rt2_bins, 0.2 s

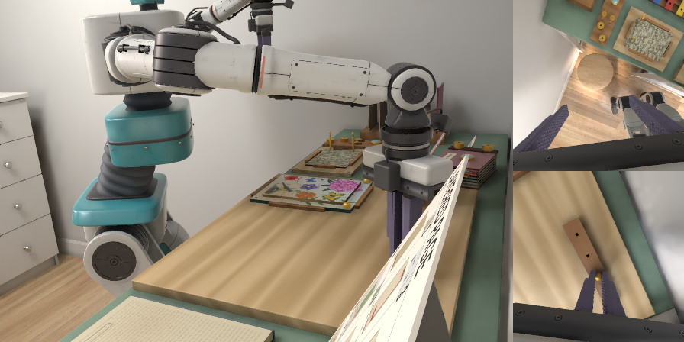R 463 -574 847, 0 0 -100, 39 -92 0, 13. L 370 328 1054, 0 0 -100, 0 -100 0, 128. Base. Camera 208 -1203 1203, 7 95 -30, 99 -9 -7

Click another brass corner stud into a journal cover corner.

0 124 137 138 128 128 128 255 128 128 128 128 128 128 0 128 128 128
